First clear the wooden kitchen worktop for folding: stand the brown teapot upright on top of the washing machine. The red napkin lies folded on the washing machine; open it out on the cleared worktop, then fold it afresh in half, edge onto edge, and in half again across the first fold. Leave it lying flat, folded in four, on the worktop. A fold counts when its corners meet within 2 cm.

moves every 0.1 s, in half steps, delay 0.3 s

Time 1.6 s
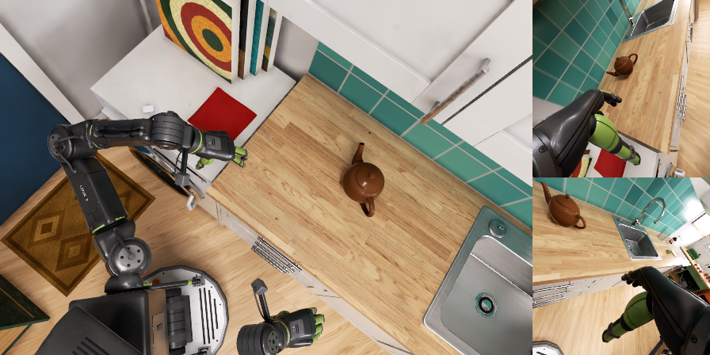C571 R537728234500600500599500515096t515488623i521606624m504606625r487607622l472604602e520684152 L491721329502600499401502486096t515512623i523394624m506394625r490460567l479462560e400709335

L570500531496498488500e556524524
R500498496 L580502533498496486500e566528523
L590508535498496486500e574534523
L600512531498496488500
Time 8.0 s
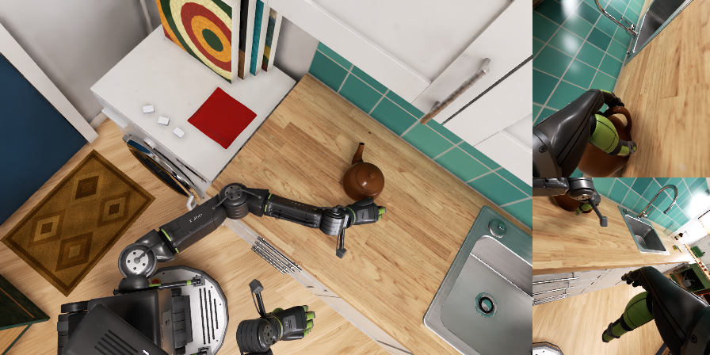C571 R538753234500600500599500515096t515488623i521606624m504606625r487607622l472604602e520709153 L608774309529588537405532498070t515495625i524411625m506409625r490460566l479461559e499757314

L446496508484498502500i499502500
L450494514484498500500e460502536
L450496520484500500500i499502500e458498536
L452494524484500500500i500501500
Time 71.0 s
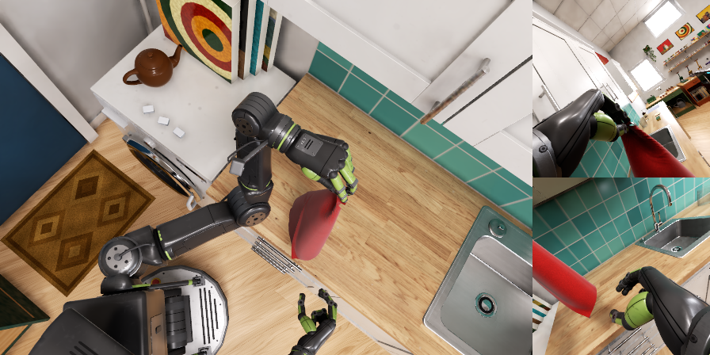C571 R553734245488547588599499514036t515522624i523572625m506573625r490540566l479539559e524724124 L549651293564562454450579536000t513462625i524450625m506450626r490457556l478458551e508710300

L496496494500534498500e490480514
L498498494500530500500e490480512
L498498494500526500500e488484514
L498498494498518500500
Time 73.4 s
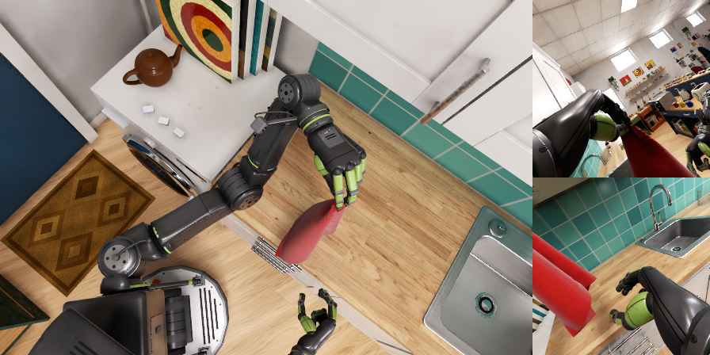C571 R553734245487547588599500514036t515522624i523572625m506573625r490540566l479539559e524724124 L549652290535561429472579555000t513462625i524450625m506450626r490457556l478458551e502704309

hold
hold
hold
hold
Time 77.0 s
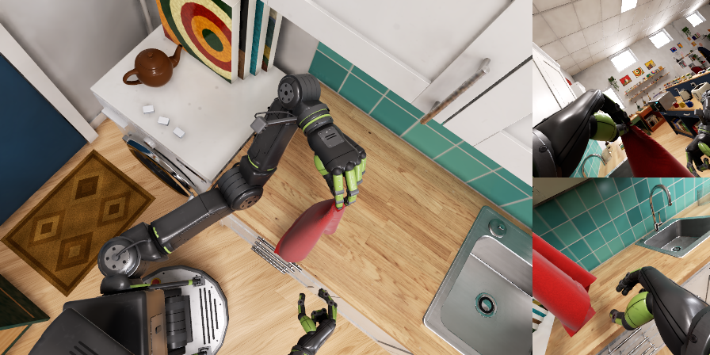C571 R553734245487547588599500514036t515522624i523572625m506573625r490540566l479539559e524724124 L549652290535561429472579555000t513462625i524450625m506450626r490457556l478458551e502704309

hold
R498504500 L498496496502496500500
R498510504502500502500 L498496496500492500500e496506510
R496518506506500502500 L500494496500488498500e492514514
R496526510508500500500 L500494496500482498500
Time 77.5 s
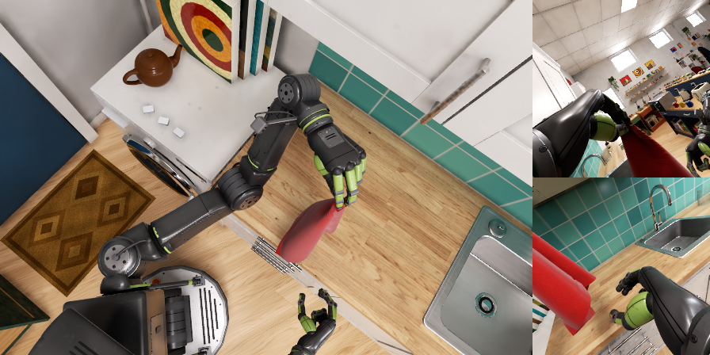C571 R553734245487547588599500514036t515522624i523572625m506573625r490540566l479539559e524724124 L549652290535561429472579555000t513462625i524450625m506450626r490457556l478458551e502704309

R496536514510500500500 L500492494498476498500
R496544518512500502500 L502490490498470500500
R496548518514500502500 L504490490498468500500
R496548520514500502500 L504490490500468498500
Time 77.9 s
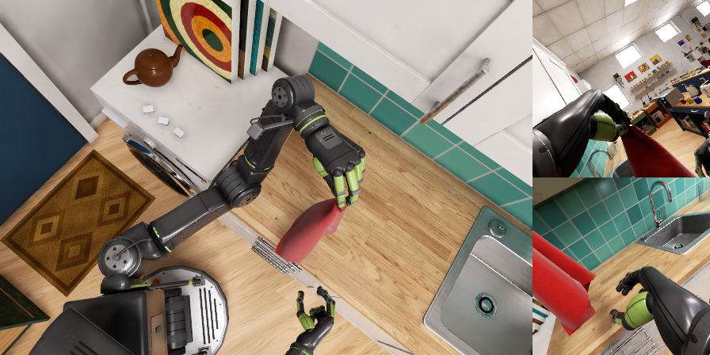C571 R553738247487544589599500514036t515522624i523572625m506573625r490540566l479539559e523729126 L549651290542561433468579552000t513462625i524450625m506450626r490457556l478458551e501707311

R496546522512500502500 L504490490500468498500
R496542524510500502500e478570526 L502490492498468498500
R496534526510500500500e474572532 L502492490500470498500
R494528528510500500500e474564536 L504494490500472498500
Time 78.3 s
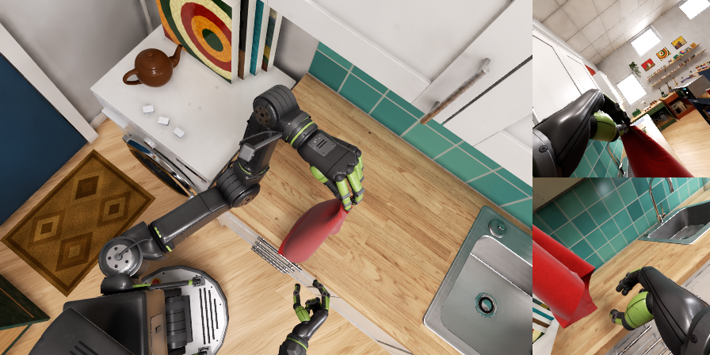C571 R552748252486534593599500515036t515522624i523572625m506573625r490540566l479539559e521743129 L551649288557560444457580542000t513462625i524450625m506450626r490457556l478458551e501711312

R494520530508500500500e478554540 L504494490500476498500
R494514534506500502500e482546542 L502494490500476500500
R494508536504500502500e482540546 L502494490500476500500
R494506536504502500500e482536546 L502494490500478498500
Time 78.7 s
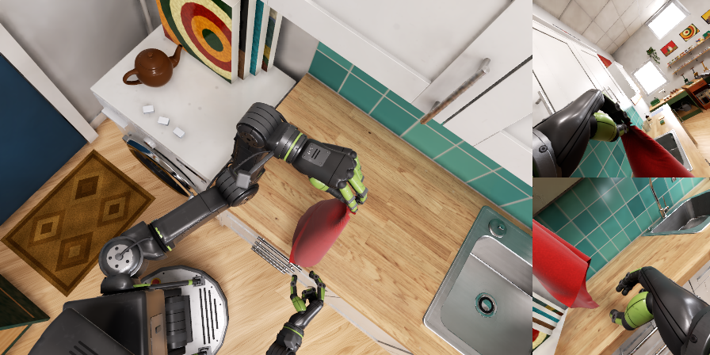C571 R552756258486527595599500515036t515522624i523572625m506573625r490540566l479539559e516757136 L553648288569558458450581530000t513462625i524450625m506450626r490457556l478458551e501714313

R494506534504502500500e480534544 L502494490500480498500
R494508532504500500500e480530542 L502496490500480500500
R496504526504500500500e486520534 L500496490500482500500
R496502520e492512526 L500496492500486498500
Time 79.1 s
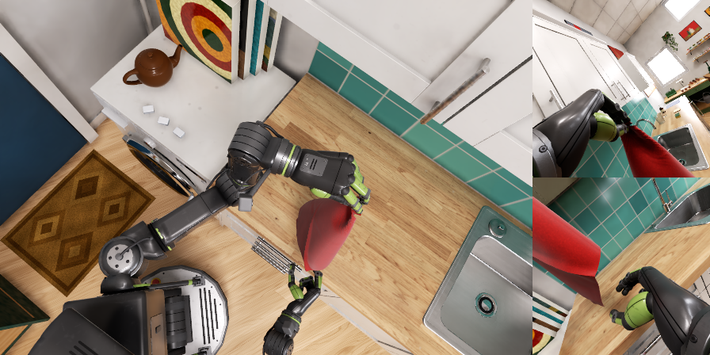C571 R551759266486524596599500515036t515522624i523572625m506573625r490540566l479539559e512766145 L554647287576558471446582521000t513462625i524450625m506450626r490457556l478458551e501714313

R496502514502500500500 L500496494502490498500
R496500508 L500496494502494500500
R498498502
hold
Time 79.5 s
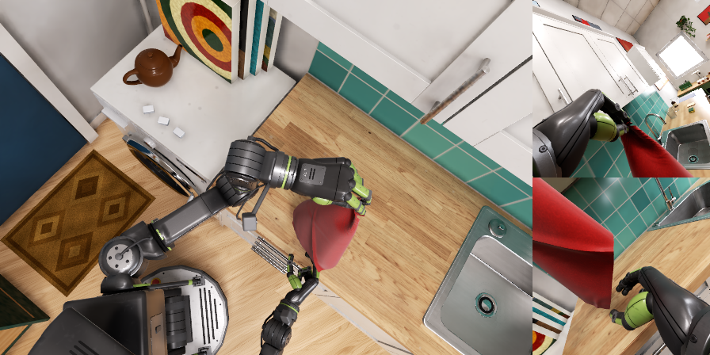C571 R551761273486522597599500514036t515522624i523572625m506573625r490540566l479539559e509771153 L555647286580557481444582513000t514462625i524450625m506450626r490457556l478458551e501713312

hold
hold
R498498498
hold
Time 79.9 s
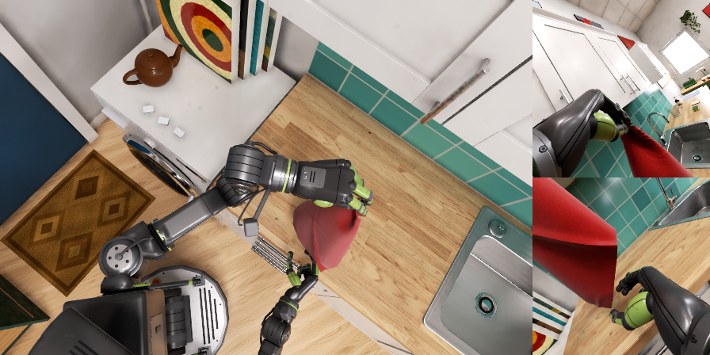C571 R551761274486521597599500515036t515522624i523572625m506573625r490540566l479539559e508772155 L555647286580557483444582512000t514462625i524450625m506450626r490457556l478458551e501713312

R498498496
hold
hold
hold
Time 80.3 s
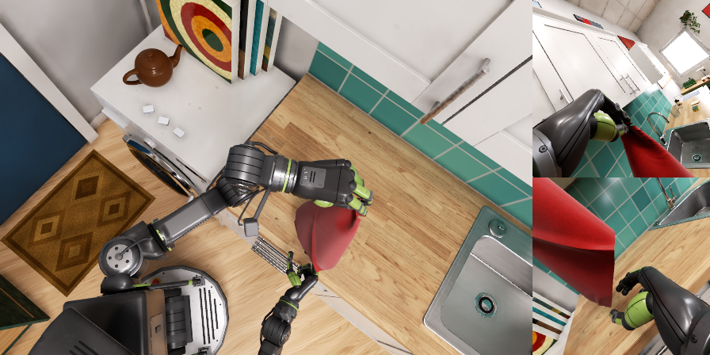C571 R551761274486521597599500514036t515522624i523572625m506573625r490540566l479539559e508772155 L555647286580557483444582512000t514462625i524450625m506450626r490457556l478458551e501713312

hold
hold
hold
hold
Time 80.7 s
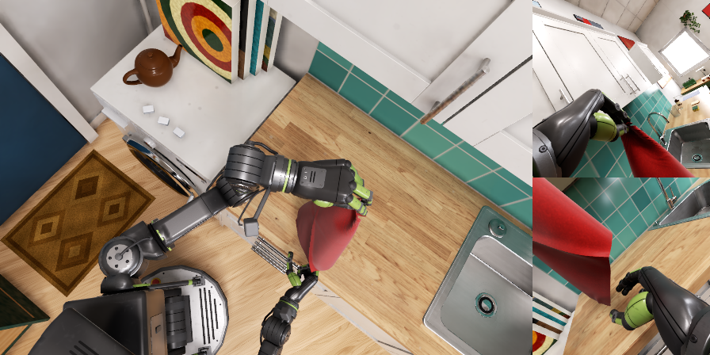C571 R551761274486521597599500515036t515522624i523572625m506573625r490540566l479539559e508772154 L555647286580557483444582512000t514462625i524450625m506450626r490457556l478458551e501713312

hold
hold
R500500506498498500500
R500502518496498498500
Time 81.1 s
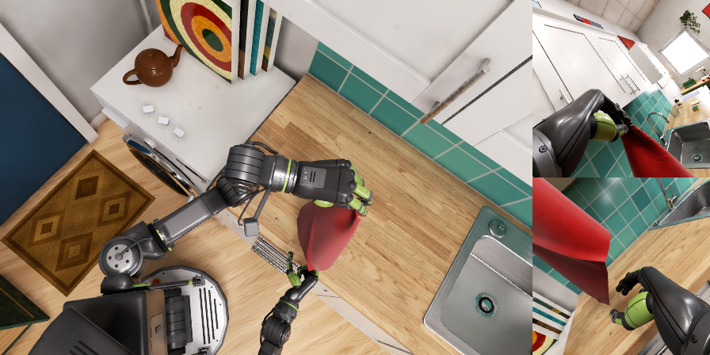C571 R551761274486521597599500515036t515522624i523572625m506573625r490540566l479539559e508772154 L555647286580557483444582512000t514462625i524450625m506450626r490457556l478458551e501713312

R498502536494496498500
R498504548490494498500
R500504552490494498500
R500504548494496498500
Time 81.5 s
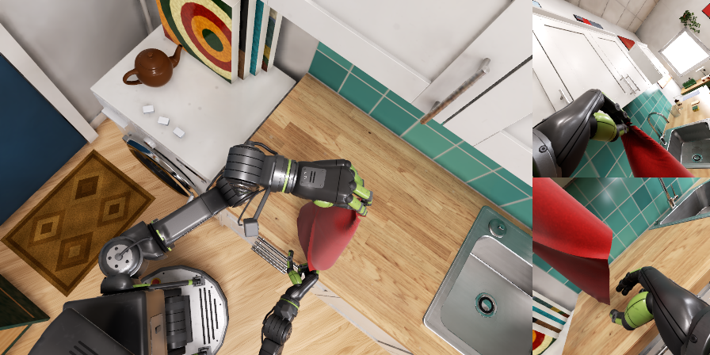C571 R551762276485522596599500515036t515522624i523572625m506573625r490540566l479539559e509771156 L555647285580557483444582512000t514462625i524450625m506450626r490457556l478458551e501713312

R498502542
R500500534
R500498524
R498498516
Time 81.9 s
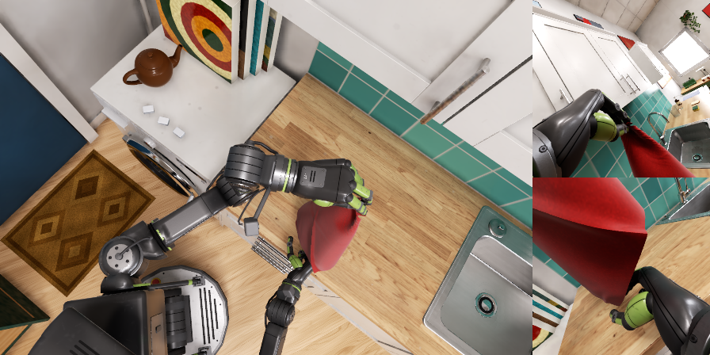C571 R551763287481528594598500520036t515522624i523572625m506573625r490540566l479539559e513766166 L555647286580557483444582512000t514462625i524450625m506450626r490457556l478458551e501713312

hold
hold
hold
hold
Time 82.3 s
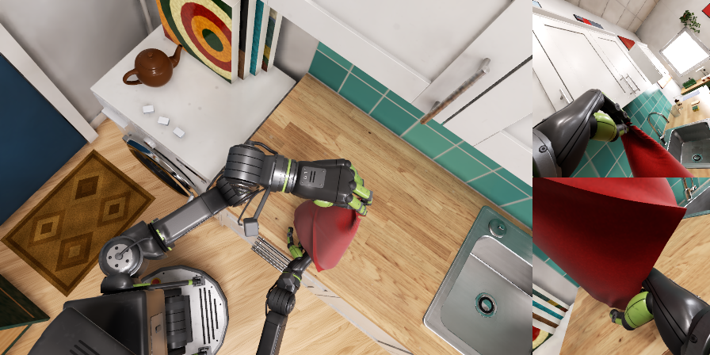C571 R552764294481529594598500520036t515522624i523572625m506573625r490540566l479539559e513765172 L555647286580557483444582512000t514462625i524450625m506450626r490457556l478458551e501713312

hold
hold
hold
hold
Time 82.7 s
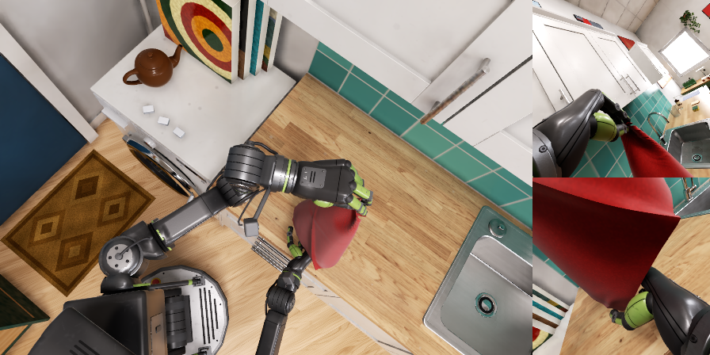C571 R552764294481529594598500520036t515522624i523572625m506573625r490540566l479539559e513765172 L555647285580557483444582512000t514462625i524450625m506450626r490457556l478458551e501713312

hold
hold
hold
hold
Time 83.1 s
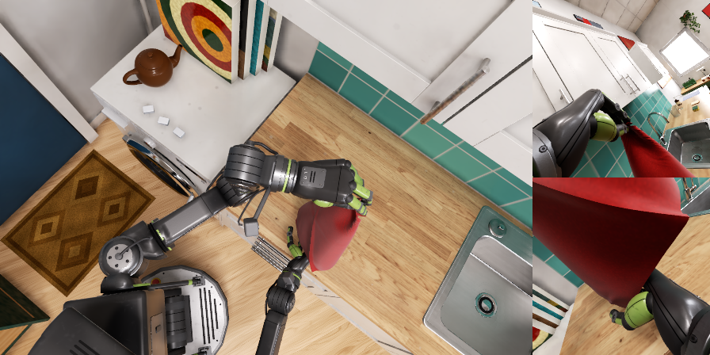C571 R552764294481529594598500520036t515522624i523572625m506573625r490540566l479539559e513765172 L555647286580557483444582512000t514462625i524450625m506450626r490457556l478458551e501713312

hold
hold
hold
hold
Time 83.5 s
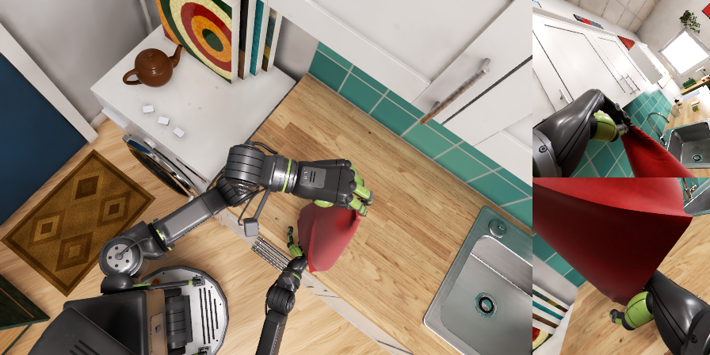C571 R552764294481529594598500520036t515522624i523572625m506573625r490540566l479539559e513765172 L555647286580557483444582512000t514462625i524450625m506450626r490457556l478458551e501713312

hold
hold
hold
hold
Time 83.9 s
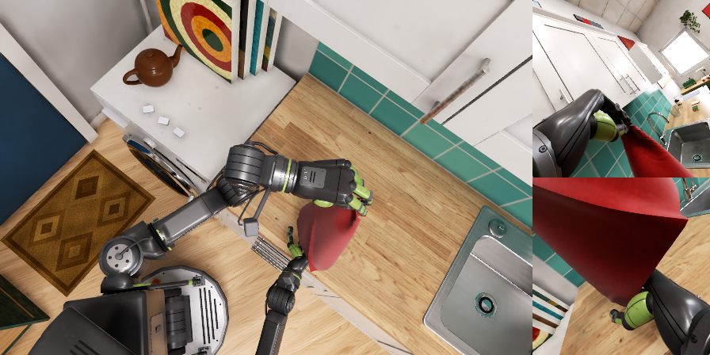C571 R552764294481529594598500520036t515522624i523572625m506573625r490540566l479539559e513765172 L555647286580557483444582512000t514462625i524450625m506450626r490457556l478458551e501713312

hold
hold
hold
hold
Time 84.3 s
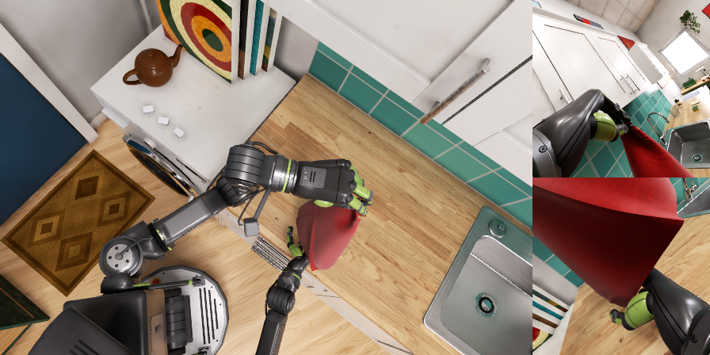C571 R552764294481529594598500520036t515522624i523572625m506573625r490540566l479539559e513765172 L555647286580557483444582512000t514462625i524450625m506450626r490457556l478458551e501713312

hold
Rt500503500i500497500m500497500
Rt500504500i500496500m500496500
Ri500496500m500496500
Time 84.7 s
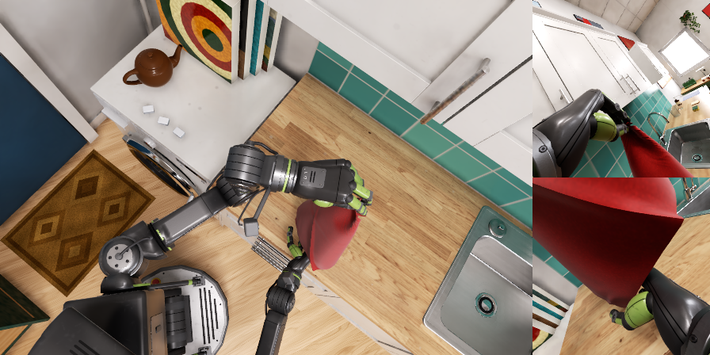C571 R552764294481529594598500520036t515522624i523572625m506573625r490540566l479539559e513765172 L555647286580557483444582512000t514462625i524450625m506450626r490457556l478458551e501713312

Rt500503500i500496500m500496500
Rt500503500i500496500m500496500
Ri500496500m500496500
Rt500503500i500496500m500496500
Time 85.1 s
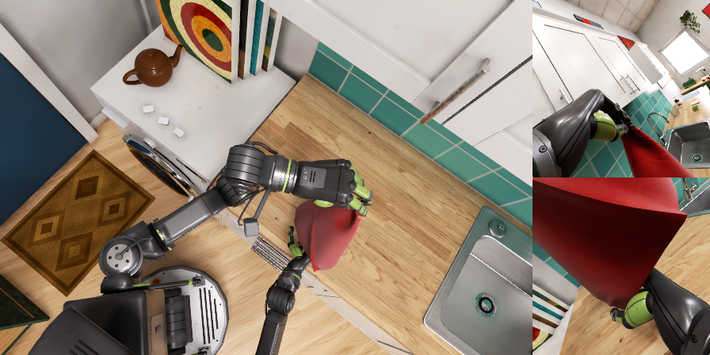C571 R552764294481529594598500520029t515525624i523568625m506569625r490540566l479539559e513765172 L555647286580557483444582512000t514462625i524450625m506450626r490457556l478458551e501713312

Rt500503500i500496500m500496500
Rt500503500i500496500m500496500
Rt500503500i500496500m500496500
Rt500503500i500496500m500496500
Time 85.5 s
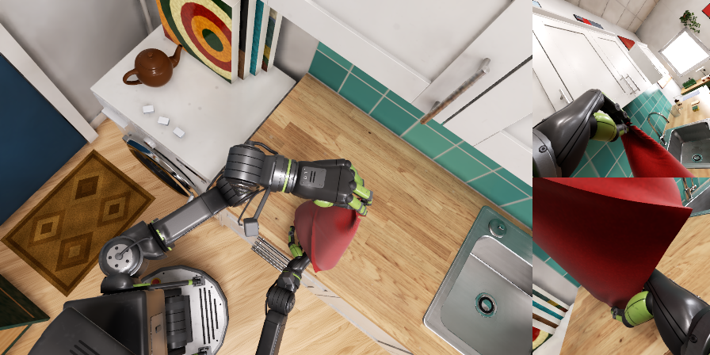C571 R552764294481529594598500520021t515528624i523564625m506564625r490540566l479539559e513765172 L555647286580557483444582512000t514462625i524450625m506450626r490457556l478458551e501713312

Rt499504500i500496500m500495500
Ri500495500m500495500
Rt500504500i500495500m500495500
Rt500504500i500495500m500495500
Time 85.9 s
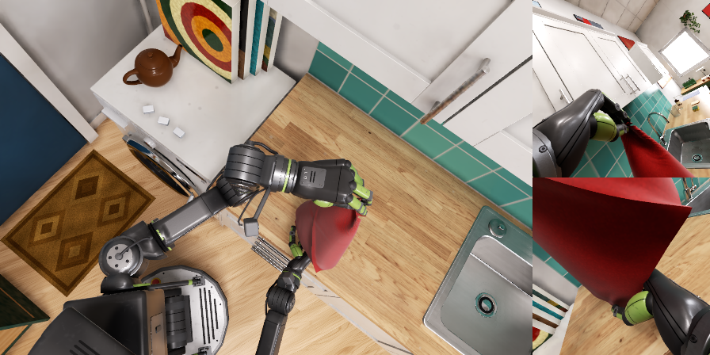C571 R552764294481529594598500520012t516532624i523559625m506559625r490540566l479539559e513765172 L555647286580557483444582512000t514462625i524450625m506450626r490457556l478458551e501713312

Rt500504500i500496500m500496500
Rt500504500
Rt500504500i500495499m500495500
Rt500504500m500495500
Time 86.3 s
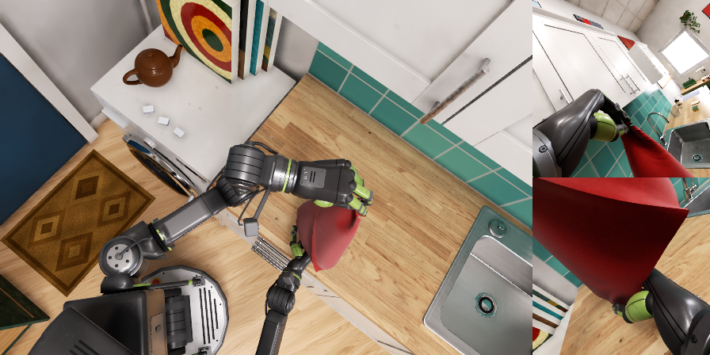C571 R552764294481529594598500520002t515536624i523553626m506553625r490540566l479539559e513765172 L555647286580557483444582512000t514462625i524450625m506450626r490457556l478458551e501713312

Rt500505500
Rt500507499
Rt501509497i499497499m499495497r500500499
Rt501515494i498493497m498491495r500500497l500500498
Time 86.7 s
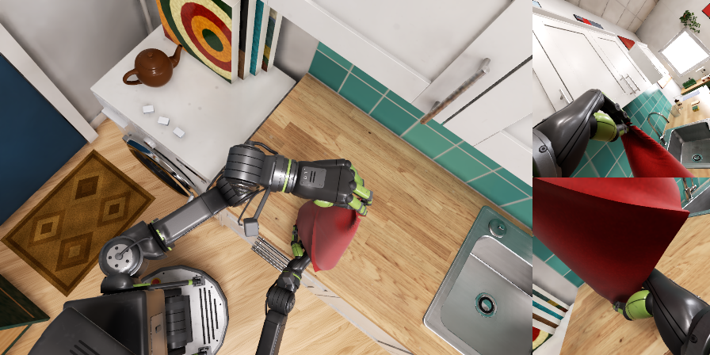C571 R552764294481529594598500520000t515538625i524549625m507550626r490540566l479539559e513765172 L555647286580557483444582512000t514462625i524450625m506450626r490457556l478458551e501713312

Rt502521491i497491496m498488493l500500497
Rt502521492m499489494r500500497
Rr500500497l501500497
Rr500500497
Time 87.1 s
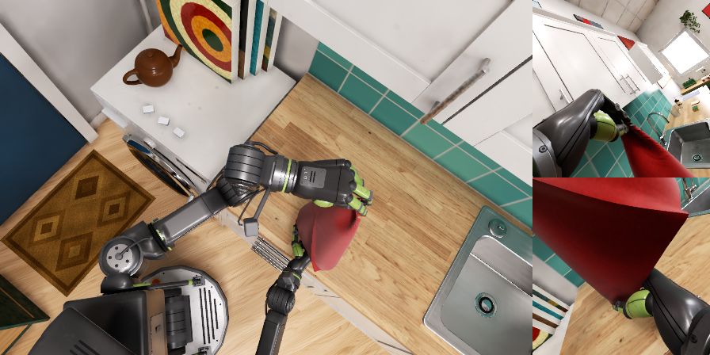C571 R552764294481529594598500520000t515539625i524548625m506549626r490540565l479539559e513765172 L555647286580557483444582512000t514462625i524450625m506450626r490457556l478458551e501713312

Rr500500497l501501498
Rr500500497l500500498
Rl500500498
Rr500501497l500500498
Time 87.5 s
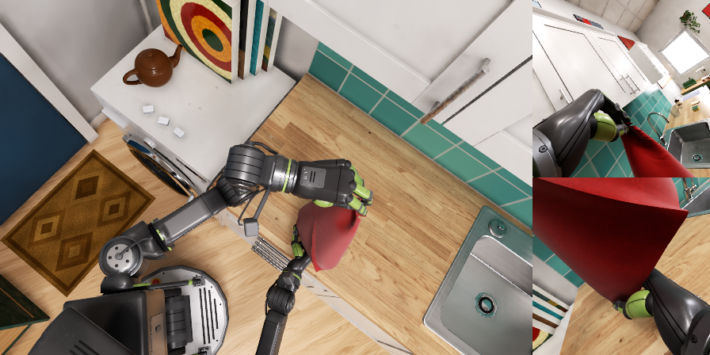C571 R552764294481529594598500520000t515540625i524548625m508549626r490540561l479539555e513765172 L555647286580557483444582512000t514462625i524450625m506450626r490457556l478458551e501713312

Rl500501498
hold
R498498498498500500500r499501499l500501499
R492496492l500501499 L496500500500498500500
R486496484498500498500r500502499 L496504506500496500500
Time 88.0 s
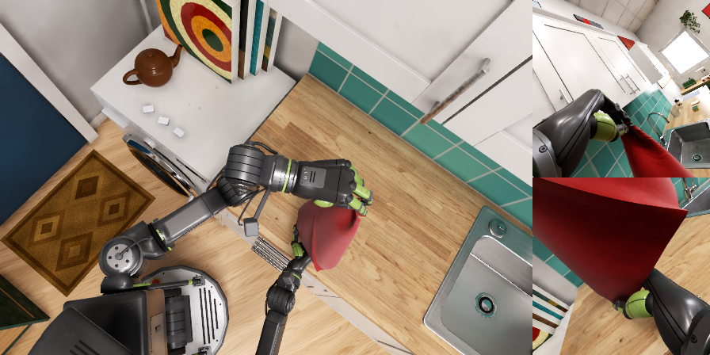C571 R552764294481529594598500520000t515540625i524548625m508549626r490541557l479540552e513765172 L555647286580557483444582512000t514462625i524450625m506450626r490457556l478458551e501713312

R478496472494498498500 L496508514500494502500
R470494464492498498500 L496510520500492502500
R460494450488498498500 L496516528500490502500
R452494440486496498500 L496522536500488504500
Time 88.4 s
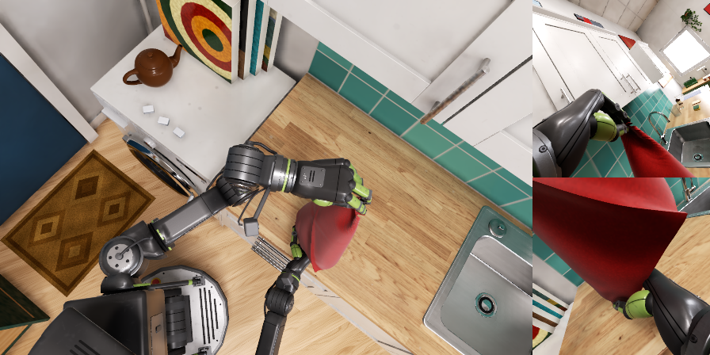C571 R550764292481530594598500520000t515540625i524548625m508549626r490542556l478541551e513765171 L555647287580557484444582511000t514462625i524450625m506450626r490457556l478458551e501713313

R448492436486496496500 L496524540500486504500
R445492434484494496500 L494526544502484504500
R448490436484494496500 L492530548502484506500
R454488442482494496500 L490532550500484506500
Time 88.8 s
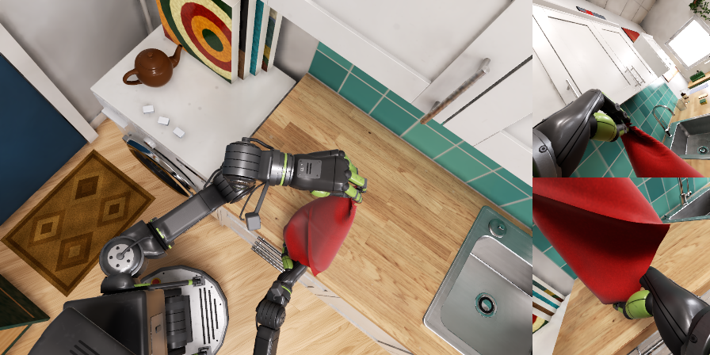C571 R542763282480538590598500521000t515540625i524548625m508549626r490543556l478541551e513766161 L555652294580559490441581507000t514462625i524450625m506450626r490457556l478458551e498716316

R462486448482496496500 L488536554500482506500
R468482454482496494500 L486542558500482506500
R472478460480494494500 L482544560500482506500
R476476464480494494500 L480546562500482508500
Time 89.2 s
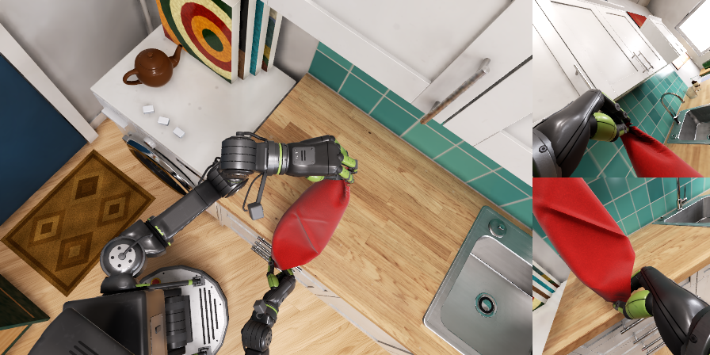C571 R531762269479550584597500524000t515540625i524548625m508549626r490543556l478541551e514764150 L554659305578562500438578500000t514462625i524450625m506450626r490457556l478458551e494721321

R478476466480494494500 L478548564500484508500
R480474468482494496500 L476548562498484508500
R482470470482496496500 L472548560498482508500
R484466474482498494500 L470548558500482508500
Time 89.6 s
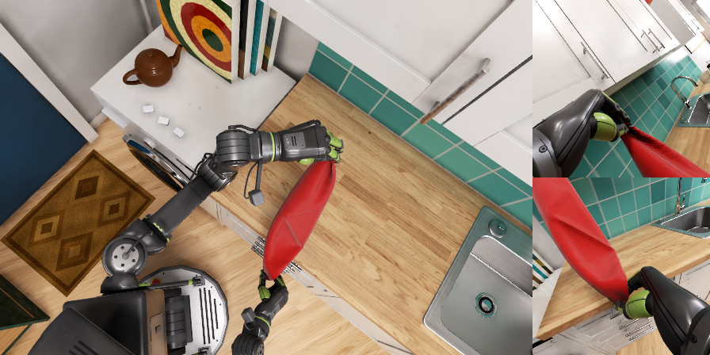C571 R525758259479562575596499527000t515540625i524548625m508549626r490543556l478541551e519757145 L551669320574566511435575490000t514462625i524450625m506450626r490457556l478458551e486729327

R484460480484498494500 L464546558500484508500
R486456484484498494500 L460546556498484508500
R488452488484498496500 L454546552498484510500
R488448492486498496500 L450544550498486510500e460532506
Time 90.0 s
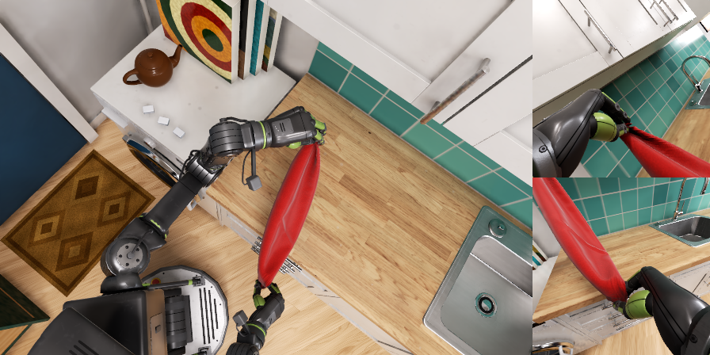C571 R521753253480573565595500530000t516540625i524548625m508549626r490543556l478541551e523748145 L546681334569570519432571481000t514462625i524450625m506450626r490457556l478458551e476736332

R490446494488500496500 L450544548496486508500
R492446494488500496500 L450544546496486508500
R492446496486500496500 L448540544498486508500
R490446500486500494500e512428528 L448536540498486506500
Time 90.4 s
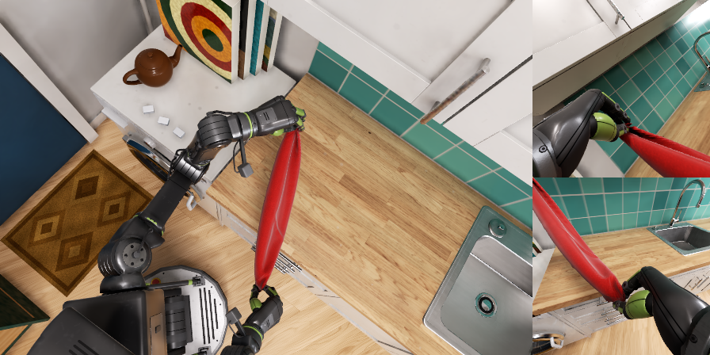C571 R518743250482581556595500531000t516540625i524548625m508549626r490543556l478541551e528736150 L536692347562575525431566472000t514462625i524450625m506450626r490457556l478458551e466743334

R488444506488500496500e508414524 L448534536498488506500
R488444510488500496500e502410524 L448532532498488506500
R488444512490500496500e496412522 L448526528498488506500
R490446512490500496500e490414520 L450526524498488504500
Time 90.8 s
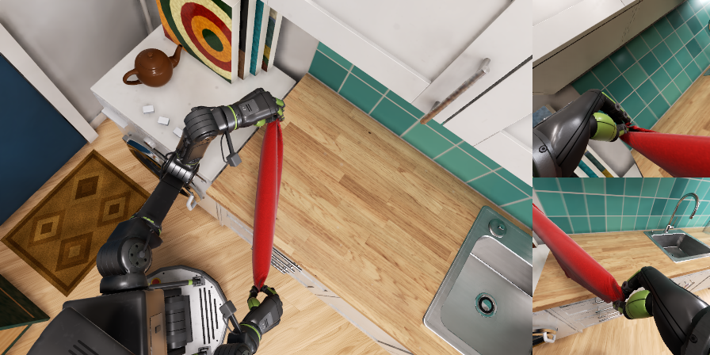C571 R517732250484587547595500531000t516540625i524548625m508549626r490543556l478541551e531722156 L525702358555578529431562463000t514462625i524450625m506450626r490457556l478458551e459751334

R490452510492500496500e486424518 L458520518498490504500
R492460508494500498500e486442516 L466514514498492504500
R494472506496500498500e488460514 L474510510500494502500
R496480504496500498500e490468510 L482506506500496502500
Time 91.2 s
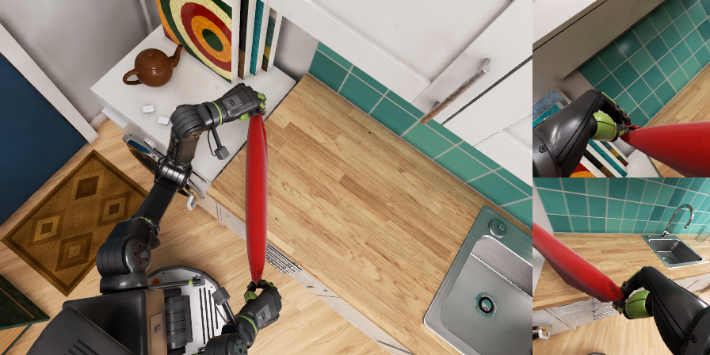C571 R515720253487591540595500531000t516540625i524548625m508549626r490543556l478541551e530702161 L514709366549581532433559455000t514462625i524450625m506450626r490457556l478458551e454756332

R498488500 L490502502
hold
hold
hold
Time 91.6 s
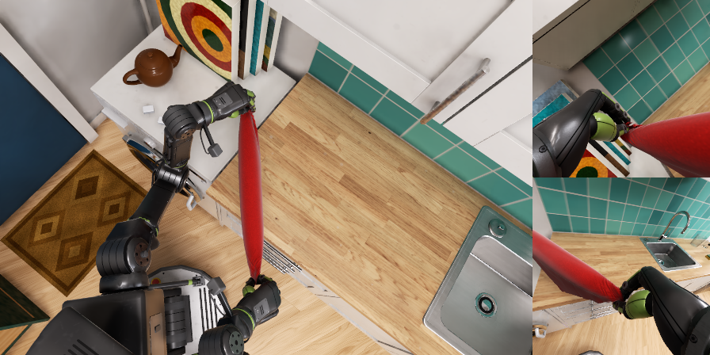C571 R513714255488593536595500531000t516540625i524548625m508549626r490543556l478541551e528692163 L508713369546582534434557452000t514462625i524450625m506450626r490457556l478458551e452759331

hold
hold
hold
hold
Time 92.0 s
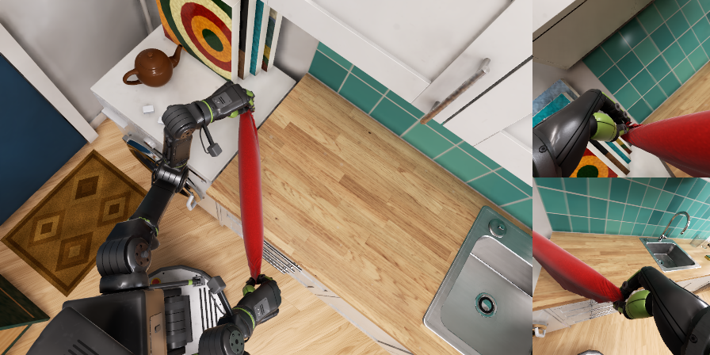C571 R513714255488593535595500531000t516540625i524548625m508549626r490543556l478541551e528692163 L508713369546582534434557451000t514462625i524450625m506450626r490457556l478458551e451759331

hold
hold
hold
R494498498 L490498498
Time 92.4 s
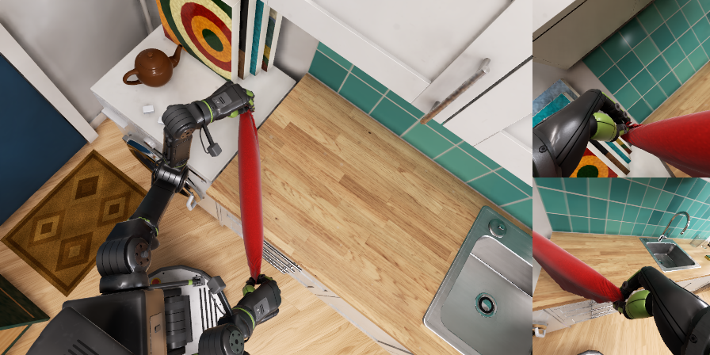C571 R513714255488593535595500531000t516540625i524548625m508549626r490543556l478541551e528692163 L508713369546582534434557451000t514462625i524450625m506450626r490457556l478458551e451759331

R492500502502496500500 L480500500
R488502506502494500500 L466502502500502500500
R486502508502492500500 L454502502
R482504510502490502500 L444504504500502500500
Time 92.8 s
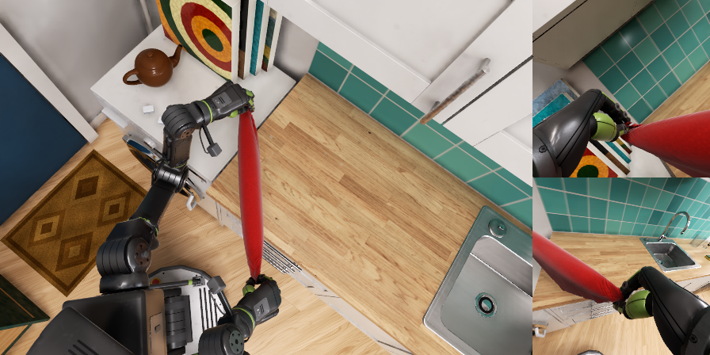C571 R513714255488593535595500531000t516540625i524548625m508549626r490543556l478541551e528692163 L507713369546582534434557451000t514462625i524450625m506450626r490457556l478458551e451759331

R480504512504490502500 L436506506500504500500
R480504512504488500500 L434506509
R480506512502488500500 L434506509500502500500e462508500
R480508514502488502500 L436506506500504500500e440506502
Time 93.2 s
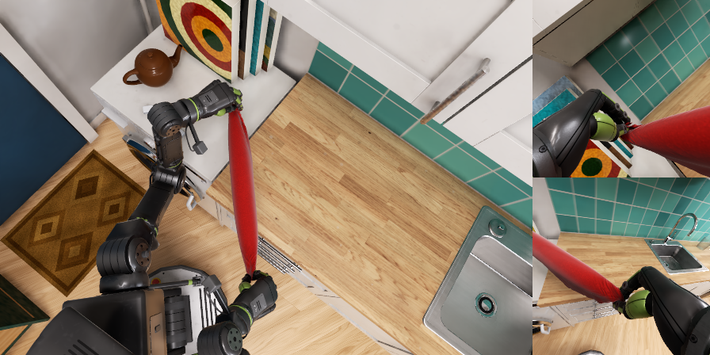C571 R510715257485592536593500537000t516540625i524548625m508549626r490543556l478541551e528693165 L498714371546582533433557452000t514462625i524450625m506450626r490457556l478458551e449761331

R480508514504490502500 L438506506e438506500
R486512512504492500500 L450512506500502500500e450508496
R492518508502492500500 L468518506500502502500e458512490
R502524506 L488524506498502502500e466514486
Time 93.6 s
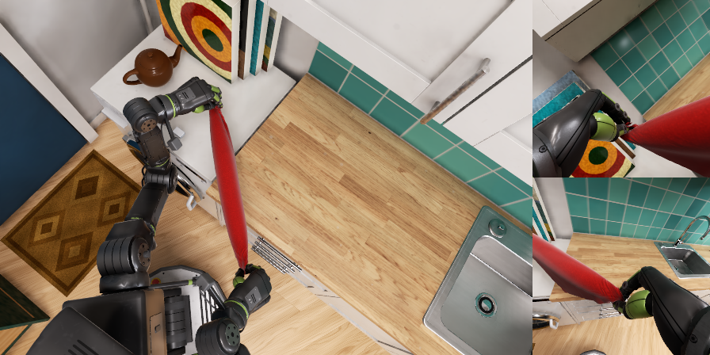C571 R506716261482591536589500545000t516540625i524548625m508549626r490543556l478541551e528695167 L484717373548582532432557454000t514462625i524450625m506450626r490457556l478458551e441762330

R508530506 L502530506498500504500e480518484
R514538506 L516536508498500504500
R520540506500498500500 L530540508498500504500
R528542506 L542542510496500506500
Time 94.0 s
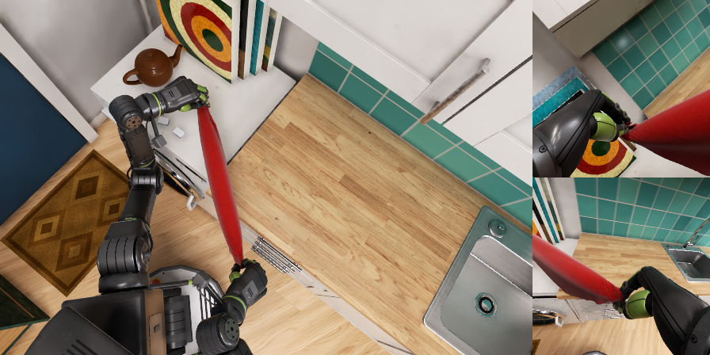C571 R504721264479591537587500550000t516540625i524548625m508549626r490543556l478541551e529699168 L476721375547582531431557455000t514462625i524450625m506450626r490457556l478458551e432765328

R532544506498500498500 L552546512496498506500
R534548506 L560548514496498506500
R538550508498500498500 L564548514496500506500
R540550508496500498500 L566548513496500506500
